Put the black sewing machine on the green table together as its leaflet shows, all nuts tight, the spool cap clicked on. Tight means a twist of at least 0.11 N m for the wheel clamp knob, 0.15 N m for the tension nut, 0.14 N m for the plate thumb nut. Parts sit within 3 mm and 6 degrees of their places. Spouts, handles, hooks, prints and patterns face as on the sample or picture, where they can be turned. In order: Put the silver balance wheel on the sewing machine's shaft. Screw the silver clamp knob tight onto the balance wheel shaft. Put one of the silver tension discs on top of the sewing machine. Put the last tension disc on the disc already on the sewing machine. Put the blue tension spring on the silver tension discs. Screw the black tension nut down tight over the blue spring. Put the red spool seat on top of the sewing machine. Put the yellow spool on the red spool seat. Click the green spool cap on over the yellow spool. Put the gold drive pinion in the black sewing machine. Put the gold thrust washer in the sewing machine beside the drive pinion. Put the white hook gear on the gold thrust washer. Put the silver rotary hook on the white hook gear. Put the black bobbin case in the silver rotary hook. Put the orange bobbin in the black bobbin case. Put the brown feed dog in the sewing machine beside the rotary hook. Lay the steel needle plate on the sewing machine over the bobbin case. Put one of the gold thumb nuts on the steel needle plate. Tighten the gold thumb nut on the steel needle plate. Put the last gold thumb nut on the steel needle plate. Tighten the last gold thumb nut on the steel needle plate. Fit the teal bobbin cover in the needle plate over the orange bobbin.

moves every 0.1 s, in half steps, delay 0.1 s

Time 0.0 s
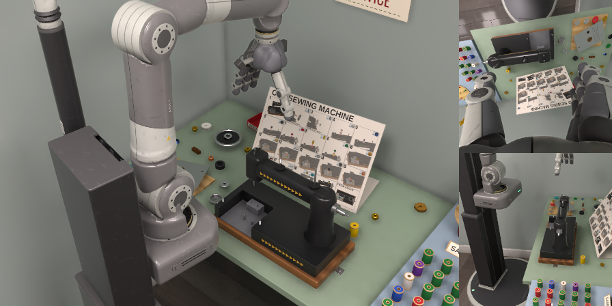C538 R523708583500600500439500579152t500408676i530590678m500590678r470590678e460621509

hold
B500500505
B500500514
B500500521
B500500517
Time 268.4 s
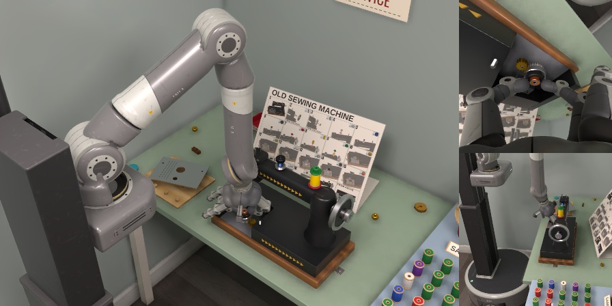C538 R507808579504593535401498516020t500477658i530616665m500520660r470613667e494645551

R488470500502504502500t500487500i500507494m500510500r500509493
R467460505501512504500t500492500i500506495r500506495
R444456511499518504500
R430462534497520504500i500502498r500501499
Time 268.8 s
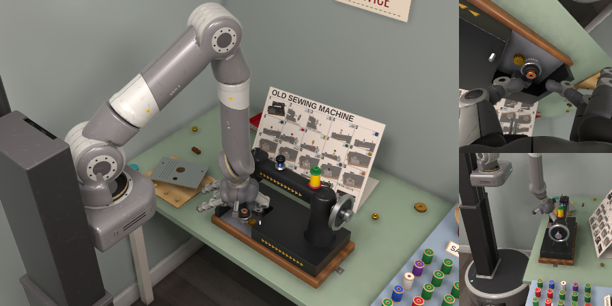C538 R504802579504593536402497520040t500467658i530623659m500530660r470624658e491640549

R427472555497520506500
R430484572497520504500
R437494581500518500500t500501500i500503497
R446506589502516498500
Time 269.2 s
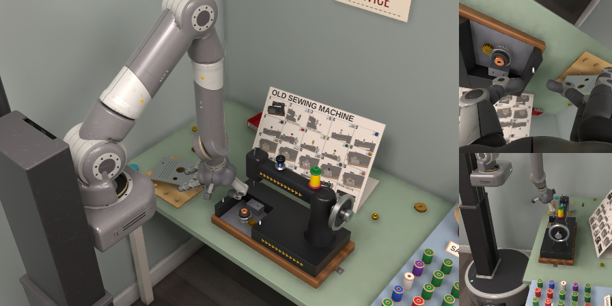C538 R489796591507594534407494536041t500466658i530622659m500531660r470624657e476633561

R459516593504514499500
R471520595506512499500
R475524595507512497500
R475524595507512497500
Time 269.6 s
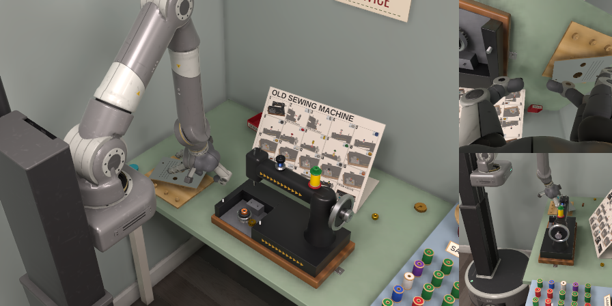C538 R479799611512593535412494546040t500467657i530622659m500531660r470625657e463636577

R475524597507512497500
R477524596507512495500
R477524596507512495500
R477524598507512495500
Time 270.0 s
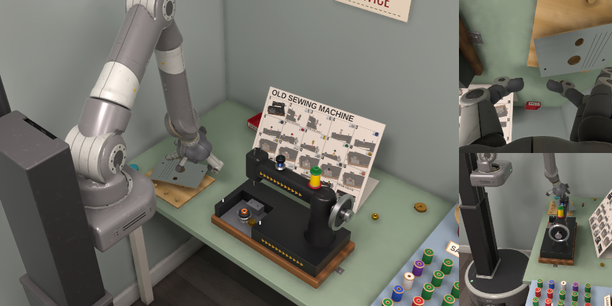C538 R474804633518591538416494554040t500467657i530622659m500531660r470625657e450645591

R479524598507512495500
R479522594507512495500
R480522590507512495500
R481522582505510495500
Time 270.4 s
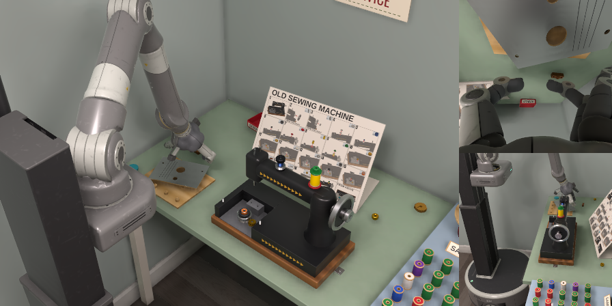C538 R469810655524588540422493562040t500467657i530622659m500531660r470625657e434655601

R485520571505510495500
R489514557505508497500
R493512545503506496500
R497508534503504496500
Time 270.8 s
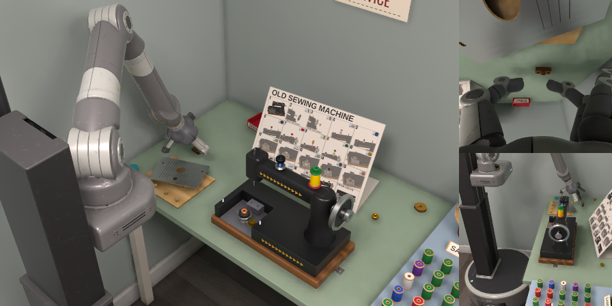C538 R465814671530586541427493568040t500467657i530622659m500531660r470625657e420666607

R494506525502504498500
R498504514
R501500504
hold
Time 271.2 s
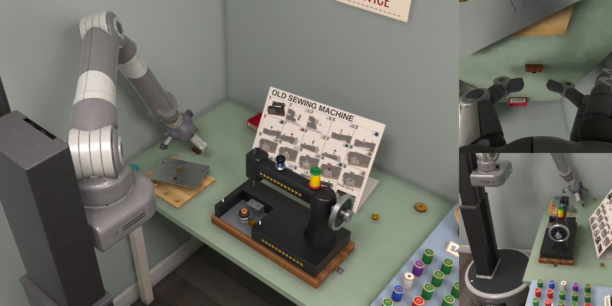C538 R464816677532586541429494570040t500467657i530622659m500531660r470625657e414671608

hold
hold
R504512503
R508524503500502500500
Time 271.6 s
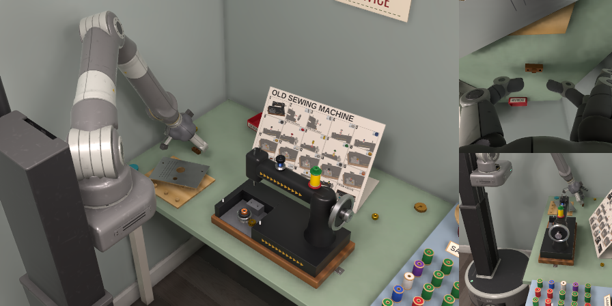C538 R464816677532585541429493570040t500467657i530622659m500531660r470625657e414671608

R506530503
R502528502
R500522500
R500516498
